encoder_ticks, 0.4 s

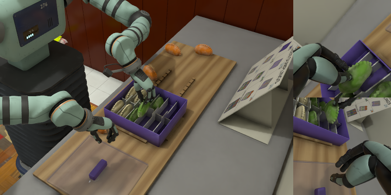R joints 78 71 -79 105 100 -44 11, 518 -182 127, 0 0 -100, 63 78 0, 15, tips 13 26 105, 18 53 106, 3 53 105. L joints 69 27 -53 98 71 -117 110, 535 18 141, -1 1 -100, -100 -4 1, 1, tips 13 -33 105, 18 -47 105, 4 -46 105. Torso joints 244. Base. Camera 928 -603 842, -38 62 -68, 85 53 1
2933,2851,1146,3241,3188,1548,2174,15,13,26,105,18,53,106,3,53,105,2828,2351,1442,3165,2850,712,3301,1,13,-33,105,18,-47,105,4,-46,105,244,0,0,2048

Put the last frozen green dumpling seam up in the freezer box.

2932,2851,1146,3241,3189,1549,2173,15,13,26,104,18,53,106,3,52,105,2829,2338,1440,3148,2825,756,3259,0,14,-38,103,17,-44,104,4,-44,104,244,0,0,2048
